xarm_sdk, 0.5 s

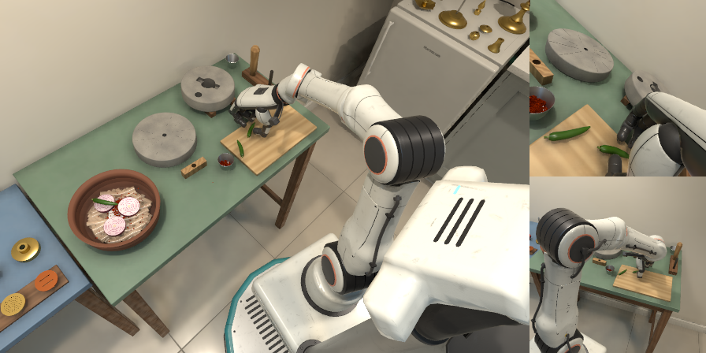R 591 -58 14, -1 0 -100, 91 42 -1, 12, tips 24 42 155, 25 91 156, 9 62 105, -14 57 94, -31 55 85. Base. Camera 8 381 886, 39 -37 -84, -55 -83 11
arm.set_servo_cartesian([590.8, -58.2, 14.2, -179.2, -0.2, 114.6])
arm.set_gripper_position(78)
arm.move_thumb(24.4, 42.5, 154.9)
arm.move_index(24.9, 90.7, 156.3)
arm.move_middle(9.2, 61.8, 105.5)
arm.move_ring(-13.9, 57.1, 93.5)
arm.move_little(-30.6, 55.0, 84.6)
base.move(0.0, 0.0, 0.0)

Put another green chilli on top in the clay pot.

arm.set_servo_cartesian([590.8, -57.1, 5.9, -179.5, 0.0, 114.4])
arm.set_gripper_position(16)
arm.move_thumb(24.3, 49.4, 154.5)
arm.move_index(25.1, 83.8, 156.4)
arm.move_middle(9.1, 61.8, 105.5)
arm.move_ring(-13.9, 56.4, 93.3)
arm.move_little(-30.3, 55.0, 84.6)
base.move(-0.1, 0.1, 0.0)
